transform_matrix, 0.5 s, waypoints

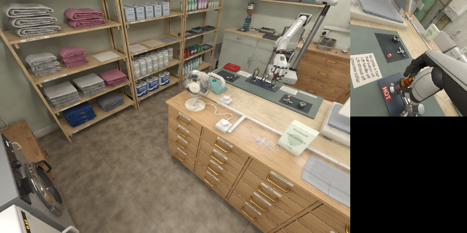R 574 -101 984, 0 -1 -100, 96 27 0, 34, tips 21 39 176, 34 94 178, 9 94 178, -14 57 93, -30 55 84. Base. Camera 2167 -426 1662, -69 -29 -66, -40 91 2
matrix: -0.272 0.962 0.001 0.574 0.962 0.272 -0.012 -0.101 -0.012 -0.003 -1.000 0.984; gripper: 0.034; thumb: 0.021 0.039 0.176; index: 0.034 0.094 0.178; middle: 0.009 0.094 0.178; ring: -0.014 0.057 0.093; little: -0.030 0.055 0.084
base: 0.000 0.000 0.000

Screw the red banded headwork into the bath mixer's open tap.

matrix: -0.850 0.527 0.004 0.575 0.527 0.850 -0.006 -0.102 -0.007 -0.003 -1.000 0.984; thumb: 0.021 0.039 0.177; little: -0.030 0.056 0.084
